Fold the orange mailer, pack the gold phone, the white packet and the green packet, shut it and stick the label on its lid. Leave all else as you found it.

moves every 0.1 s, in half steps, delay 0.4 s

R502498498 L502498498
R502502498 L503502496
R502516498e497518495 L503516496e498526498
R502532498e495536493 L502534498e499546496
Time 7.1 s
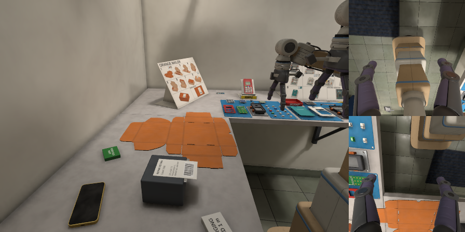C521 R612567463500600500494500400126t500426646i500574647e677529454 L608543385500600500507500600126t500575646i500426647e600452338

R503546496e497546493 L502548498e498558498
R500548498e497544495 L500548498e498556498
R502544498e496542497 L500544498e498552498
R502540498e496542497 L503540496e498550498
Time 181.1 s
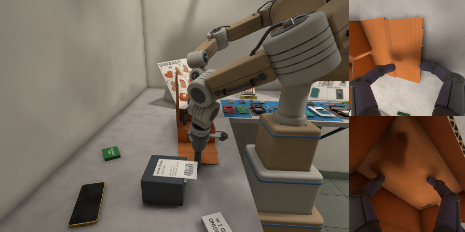C521 R520596461491599490568499427089t500445645i500551646e552501508 L516596398496592540496540408045t500532632i500470630e552503337

L502484513t500495498
L504482511t500496499
R507514503 L504480509t500498499
R509514504 L504474513498500502500t500499500
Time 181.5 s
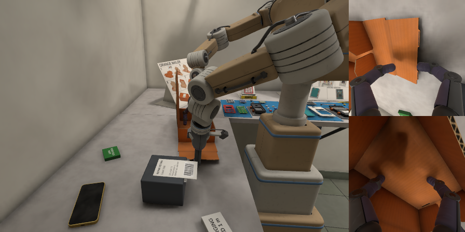C521 R520596461491599490568499427089t500445645i500551646e552501508 L516594398496591541496540409040t500527630i500470630e552502336

R509514506 L501472514492500500500t500504501
L503474519488500500500t500506502
R511516506 L503478519486500501500
R513516508 L502480498487500502500
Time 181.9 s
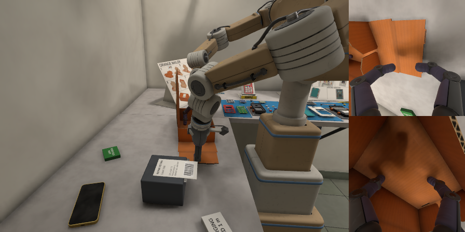C521 R520596461491599490568499427089t500445645i500552646e552501509 L516591399496591541496541409037t500524628i500470630e552501336

R512516510 L501486476490500500500
R512514510 L499520453492500499500
R512512510 L499556449494500499500
L501564472
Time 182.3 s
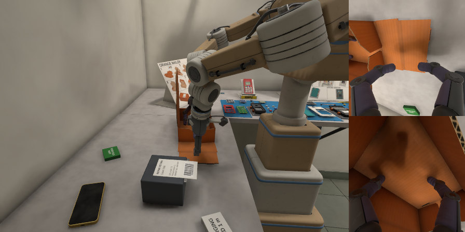C521 R520596461490599489568499427089t500445645i500552646e552501509 L516587402495594533495533406042t500529630i500470630e549499339

L504550501
L504526521
Ri500497501 L505506529
Rt500504501i500496501 L504496531
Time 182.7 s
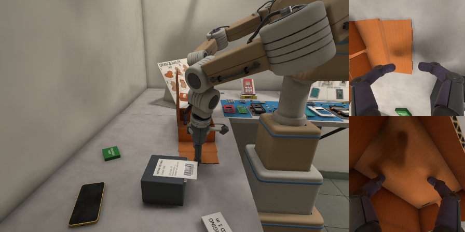C521 R520596461490599489568499427089t500446645i500552646e552502510 L516594393496596528496528404043t500530630i500470630e550499337

Rt500505501i500494501 L504492531
Rt500508501i500491501 L502492521
Rt500510501i500487501
Rt500511501i500486501
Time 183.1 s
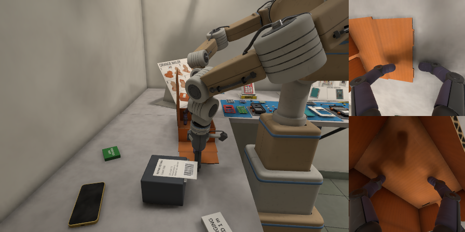C521 R520596461490599489568499427089t500446645i500553646e552502510 L516599397496596528496528404043t500530630i500470630e550503341

hold
R511510508t500510500i500488500 L502496502498500502500t500498499
R509492506t500508500i500490500 L500496498489500502500
R507468505500502498500i500493500 L501496494482498501500t500497499
R501434504500514500500t500500501i500500501 L501496492478498500500t500499500
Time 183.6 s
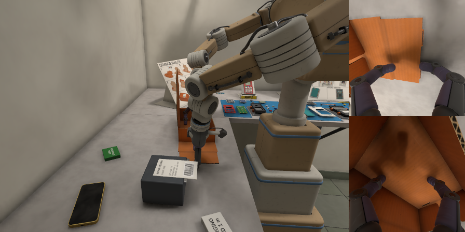C521 R520596461490599490568499427087t500447646i500551646e552501510 L516598400496596528496528404045t500532631i500470630e549504343

R502416511502528500500t500495500i500506500 L504496491477500502500
R505422517504534503500t500493500i500509500 L503496494486500501500t500501500
R504434521506536503500e488456510
R503458525506536501500e489458502
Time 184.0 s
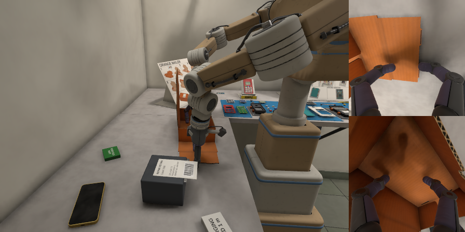C521 R521592462491599490567499426070t500455646i500542646e551500511 L516598399495598519496519402042t500530630i500470630e547503345

R503478529504534501500e493468505
R504490533504534501500e496476509
R504496535506536503500e497482506
R505506536506536503500e498492500
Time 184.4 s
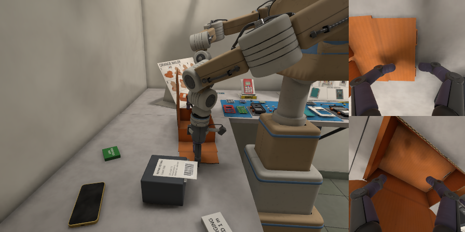C521 R521577466486599495547502412085t500448646i500550647e548492516 L516598397495599511496511401043t500530630i500470630e545502350

R504520533504532501500e500498500
R504550521502522500500e504520491
R502574509502510500500
R504572503
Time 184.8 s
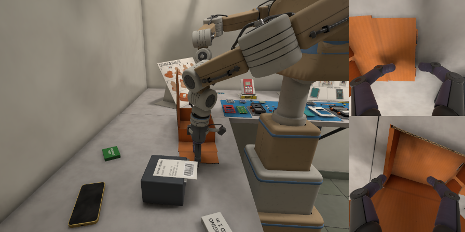C521 R521576473484599503522506403086t500448646i500551647e547487517 L516598397495599511496511401043t500530630i500470630e545502350

R502556500500500502500
R503534496
R504518491 L504498501
R505516493 L504508503
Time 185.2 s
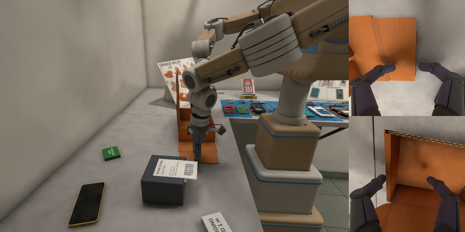C521 R521588477485599507508508401086t500448646i500551647e548490516 L516598397495599511496511401043t500530630i500470630e545502350

R506518499 L503516507502500500500
L502510521512500500500
Ri500502501 L502496533522500500500
R506512501i500502502 L505492529529502499500
